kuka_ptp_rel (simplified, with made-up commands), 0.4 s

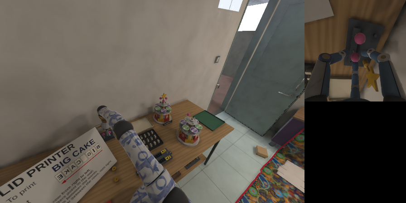R joints -10 68 4 40 -3 67 31, 715 134 66, 9 2 -100, 95 -31 8, 34, tips 0 -25 147, 22 13 147, -22 12 147. Torso joints 525. Base. Camera 17 107 769, 73 -42 -55, -50 -87 0

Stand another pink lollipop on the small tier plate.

PTP_REL {A1 0.01, A2 -0.06, A3 0.00, A4 0.10, A5 0.00, A6 -0.05, A7 0.00}
GRIP(6.8)
SET_thumb({thumb_x 0.0, thumb_y 7.0, thumb_z 0.0})
SET_index({index_x -6.5, index_y -3.7, index_z 0.1})
SET_middle({middle_x 6.5, middle_y -3.8, middle_z 0.1})
